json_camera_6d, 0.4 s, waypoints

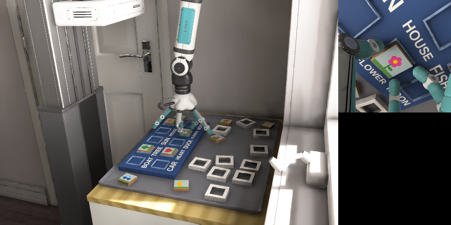R 59 62 1355, 5 93 37, 35 -37 86, 57, tips 0 -37 147, 111 -36 131, 22 30 147, -21 29 147, -111 -36 131. Camera 612, -6 -93 -37
{"arm": {"position": [0.059, 0.062, 1.355], "rotation": [-0.935, -0.084, 0.346, 0.352, -0.365, 0.862], "gripper": 0.057, "thumb": [0.000, -0.037, 0.147], "index": [0.111, -0.036, 0.131], "middle": [0.022, 0.030, 0.147], "ring": [-0.021, 0.029, 0.147], "little": [-0.111, -0.036, 0.131]}}

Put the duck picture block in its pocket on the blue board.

{"arm": {"position": [0.056, 0.029, 1.360], "rotation": [-0.865, -0.141, 0.482, 0.499, -0.353, 0.792], "gripper": 0.057, "thumb": [0.000, -0.036, 0.146], "index": [0.112, -0.036, 0.130], "middle": [0.022, 0.030, 0.147], "ring": [-0.022, 0.029, 0.147], "little": [-0.112, -0.037, 0.129]}}
